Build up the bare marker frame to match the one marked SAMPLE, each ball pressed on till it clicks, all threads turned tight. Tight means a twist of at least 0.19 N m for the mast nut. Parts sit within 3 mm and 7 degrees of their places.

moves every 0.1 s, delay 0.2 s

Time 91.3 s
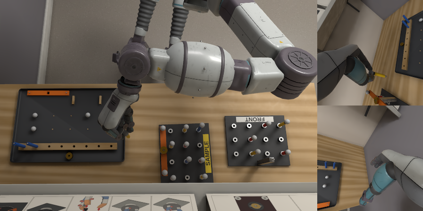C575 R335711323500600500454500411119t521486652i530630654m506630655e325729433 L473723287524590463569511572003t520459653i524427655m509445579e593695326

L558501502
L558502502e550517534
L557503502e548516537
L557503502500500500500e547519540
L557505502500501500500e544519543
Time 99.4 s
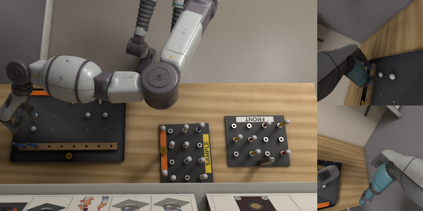C575 R335711323500600500454500411119t521486652i530630654m506630655e325729433 L373770301519590461578510562015t521467653i523417655m509445592e499712320

hold
L500510500
L500519500
L500522501e498521498
L500517500t500499500i500503500e501527497
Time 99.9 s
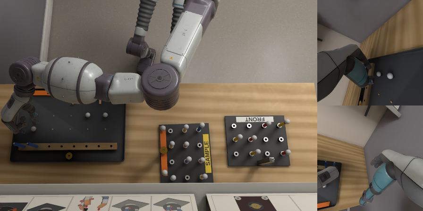C575 R335711323500600500454500411119t521486652i530630654m506630655e325728433 L373773301518590461578511561015t521467653i523417655m509445592e499714320

L500513500t500495500i501506500
L500508500t500492500i501506500
Lt500491500i501507500
Lt500497500i500505500
Lt500501500i500502499
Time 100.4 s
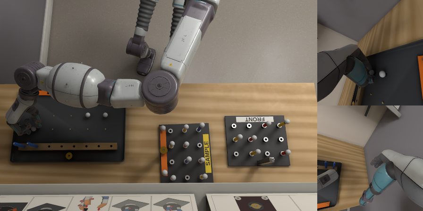C575 R335711323500600500454500411119t521486652i530630654m506630655e325729433 L373781301518590461578511561009t521462653i523422655m509445592e499723319

Lt501497499i501506498m500500499
Lt501492498i501508497m500501496
L500499500t501490497i501509497
L500491500m500500496
L500481499t501490497i501509497m500500496
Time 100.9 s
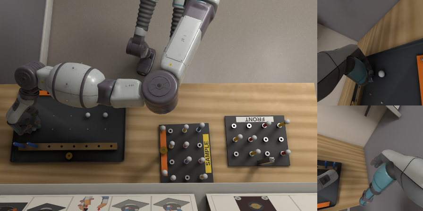C575 R335711323500600500454500411119t521486652i530630654m506630655e325729433 L373781302518590461578511561004t521460653i524425655m509445591e499723319

L501467498m500500496
L501456496m500500496e503477501
L503449490e506471501
L505448482i501509498m500500496e507472501
L509460470e513482498
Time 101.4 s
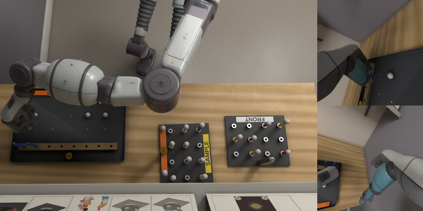C575 R335711323500600500454500411119t521486652i530630654m506630655e325729433 L373769301518590461578511561003t521459653i524426654m509446584e500717319

L511474462m500500497e514490497
Re500500500 L511495466m500499498
L507504477
L503512491
L500502496
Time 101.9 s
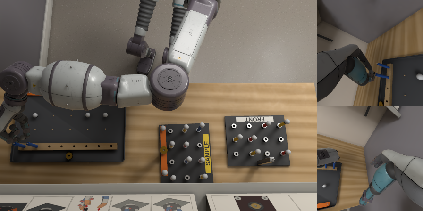C575 R335710323500600499454499411119t521486652i530630654m506630655e324728433 L378751286518590461578511561003t521459653i524426655m509445580e505709318

hold
hold
L500502501500500501500e501497500
L499505500501500501500e501500500
L499505500501501501500
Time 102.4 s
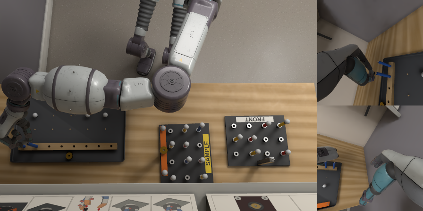C575 R335711323500600500454500411119t521486652i530630654m506630655e325729433 L379754284518590461578511561004t521459653i524426655m509445579e506711317

L500505500
L500506501
L500505500
hold
hold
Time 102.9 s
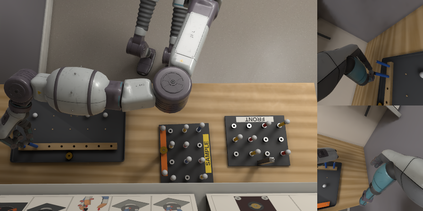C575 R335711323500600500454500411119t521486652i530630654m506630655e324728433 L379757284516591462579511561004t521459653i524426655m509445579e507712317

hold
hold
L500505500t503486496i503515495
L500509500t503481494i503520493
L500511500t504480494
